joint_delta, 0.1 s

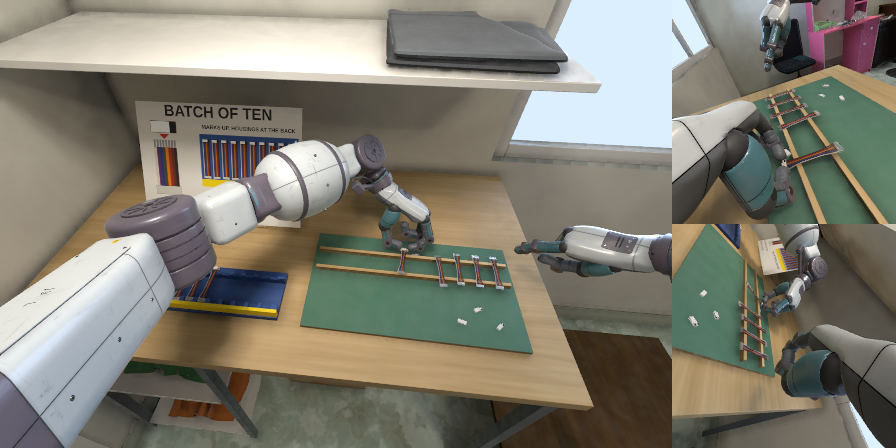R joints 56 91 -57 113 98 -15 -50, 616 -468 90, 41 -10 -91, 57 80 18, 0, tips 44 96 117, 40 136 149, 8 49 80. L joints 90 8 -79 56 110 -72 -55, 716 -171 14, -32 0 -95, 13 99 -5, 2, tips 24 -41 133, 27 -73 136, 9 -53 85. Torso joints 469. Base. Head 0 46. Camera 203 0 631, 70 0 -72, 0 -100 0

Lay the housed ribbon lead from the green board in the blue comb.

R500500500500497499503500t500501501i500500501m500500500 L500500500500500500500498t501495498i501506497m500500497 B500500500
